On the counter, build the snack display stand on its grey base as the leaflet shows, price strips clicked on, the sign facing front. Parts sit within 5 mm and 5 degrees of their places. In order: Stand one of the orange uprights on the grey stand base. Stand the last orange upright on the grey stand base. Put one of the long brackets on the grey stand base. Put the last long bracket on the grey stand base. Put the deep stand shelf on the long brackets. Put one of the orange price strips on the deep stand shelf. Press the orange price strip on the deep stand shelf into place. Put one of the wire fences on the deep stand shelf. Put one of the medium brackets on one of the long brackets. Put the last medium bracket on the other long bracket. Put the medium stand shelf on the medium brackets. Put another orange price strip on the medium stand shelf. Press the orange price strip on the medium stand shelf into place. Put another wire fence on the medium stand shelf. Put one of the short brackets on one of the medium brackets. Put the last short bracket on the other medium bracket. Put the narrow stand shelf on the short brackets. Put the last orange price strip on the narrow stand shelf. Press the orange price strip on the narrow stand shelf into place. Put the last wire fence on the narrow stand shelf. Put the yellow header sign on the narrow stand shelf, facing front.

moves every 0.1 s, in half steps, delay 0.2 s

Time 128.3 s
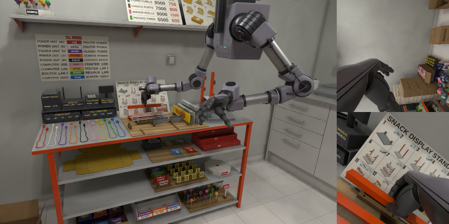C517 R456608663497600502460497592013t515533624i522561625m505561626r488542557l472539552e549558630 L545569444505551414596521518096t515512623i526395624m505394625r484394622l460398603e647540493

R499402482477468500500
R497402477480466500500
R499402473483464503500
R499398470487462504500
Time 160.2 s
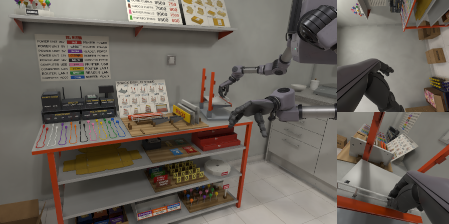C517 R615597691500600496402501518000t515541624i521552626m505552625r488541560l473539554e691531631 L571569430463551423593521469096t515512623i526395624m505394625r484394622l460398603e683540424

hold
Ri500501499
hold
hold
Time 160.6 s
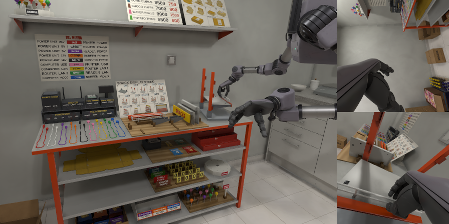C517 R615597691500600496402501518016t515531624i522562625m505563626r489540566l473538559e691531631 L571569430463551423593521469096t515512623i526395624m505394625r484394622l460398603e683540424

hold
R500480500
R499460501500502500500
R487446504499508499500
R467444504494516497500
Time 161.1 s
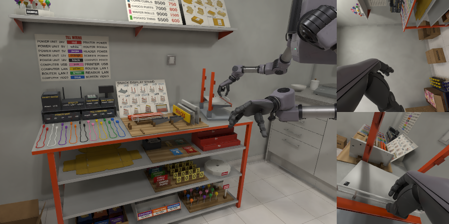C517 R615594690500600496402501518017t515531624i522563625m505563626r489540566l473538559e692530631 L571569430463551423593521469096t515512623i526395624m505394625r484394622l460398603e683540424

R443438503493524499500
R426434503492532500500t500502500i500499500m500498499
R422434498494536503500t501503499
R424436494496538507500t501506499i500498500m500496499r500500497l500500498
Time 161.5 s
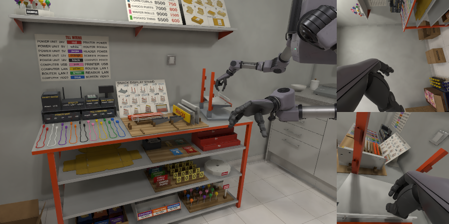C517 R607582691500600492405503531017t515531624i522563625m505563626r489540566l473538559e690528633 L571569430463551423593521469096t515512623i526395624m505394625r484394622l460398603e683540424

R432442491496534510500t501500500i500499500m500501500r500499500l500500501
R443452491496528510500t500503499i500498499m500499499r500500499l500500499
R455460491499520510500t500498501i500499500m500501501r500500502l500500501
R469472491500514508500
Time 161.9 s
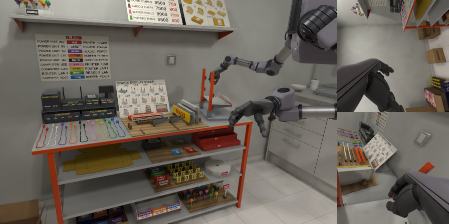C517 R592569690493599489416500554012t516535624i522561625m505561625r489540565l473538559e679532631 L571569430463551423593521469096t515512623i526395624m505394625r484394622l460398603e683540424

R484486496i500501501m500500501r500500501
hold
hold
hold
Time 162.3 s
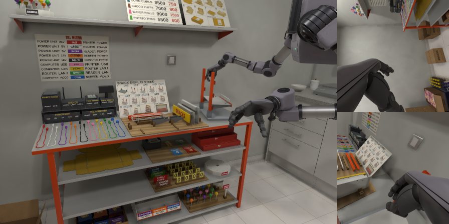C517 R586564688487599489421496561013t515533625i522561626m505561626r489540566l473538559e675534630 L571569430463551423593521469096t515512623i526395624m505394625r484394622l460398603e683540424

hold
R500500500500502500500
B503502503
B511508510
B522517519
B532527529
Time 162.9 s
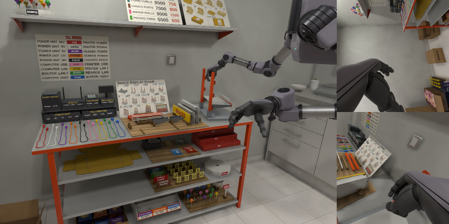C517 R585564688487599489421496562013t515533625i522561626m505561626r489540566l473538559e674534629 L571569430463551423593521470096t515512623i526395624m505394625r484394622l460398603e683540424

B540534536
B545538541
B548541544
B546539542
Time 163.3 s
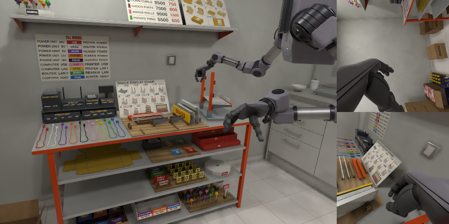C517 R557564677488599488417496555013t515533625i522561626m505561626r489540566l473538559e650534625 L562569418469551420595521477096t515512623i526395624m505394625r484394622l460398603e674540421

B542536539
B535530533
B526522524
B514512513
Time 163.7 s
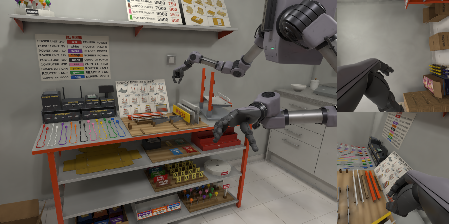C517 R513564653490599487411496545013t515533625i522561626m505561626r489540566l473538559e612534613 L550569398479551417597521488096t515512623i526395624m505394625r484394622l460398603e661540414

hold
hold
hold
hold
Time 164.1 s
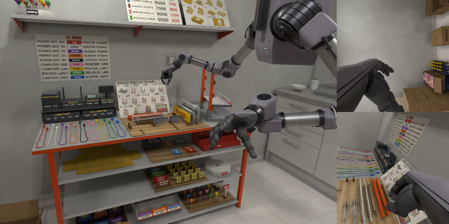C517 R497564643490599487409496540013t515533625i522561626m505561626r489540566l473538559e598534608 L546569389483551416597521493096t515512623i526395624m505394625r484394622l460398603e657540411

hold
hold
R493514493500506500500
R487530484499512501500
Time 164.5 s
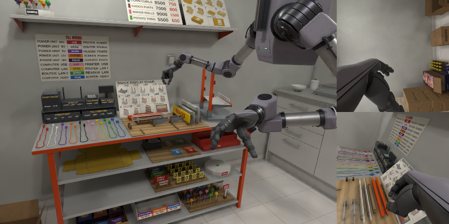C517 R498564643490599486409496541013t515533625i522561626m505561626r489540566l473538559e599534608 L547569389483551416597521493096t515512623i526395624m505394625r484394622l460398603e657540411

R480548475497520500500
R477558469497524500500
R473568459499528501500
R475578452499532501500
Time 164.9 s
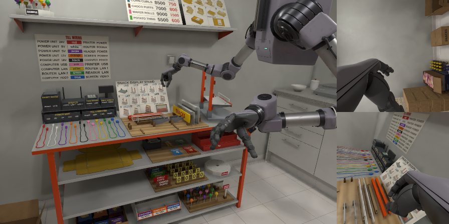C517 R496570640489598486412497548013t515533625i522561626m505561626r489540566l473538559e596538603 L547569389483551416597521493096t515512623i526395624m505394625r484394622l460398603e657540411

R477580446499534501500
R477578443499534501500
R479580439499534501500
R483578438497534503500
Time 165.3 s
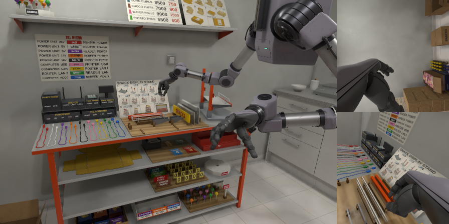C517 R491585631485598487425497566013t515533625i522561626m505561626r489540566l473538559e591548588 L547569389483551416597521493096t515512623i526395624m505394625r484394622l460398603e657540411

R487574439497534503500
R490568442499532501500
R490562448497530500500
R494552458497524500500
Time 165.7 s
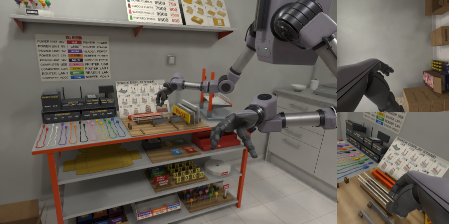C517 R487601619481597489443498582013t515533625i522561626m505561626r489540566l473538559e586554572 L547569389483551416597521493096t515512623i526395624m505394625r484394622l460398603e657540411

R496538473499518499500
R497530480499514499500
R499516490
hold
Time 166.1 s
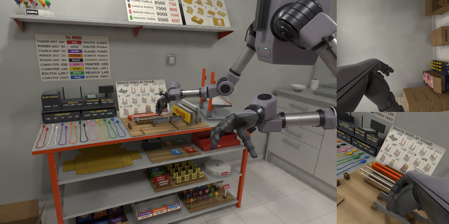C517 R486612610479597491459500591013t515533625i522561626m505561626r489540566l473538559e582554562 L547569389483551416597521493096t515512623i526395624m505394625r484394622l460398603e657540411

R501500501
hold
hold
hold
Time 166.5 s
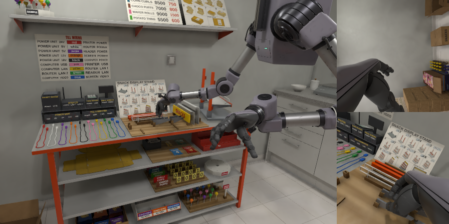C517 R486614608479597491462500592013t515533625i522561626m505561626r489540566l473538559e581554561 L547569389483551416597521493096t515512623i526395624m505394625r484394622l460398603e657540411

hold
hold
hold
R503500500
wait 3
R501514501
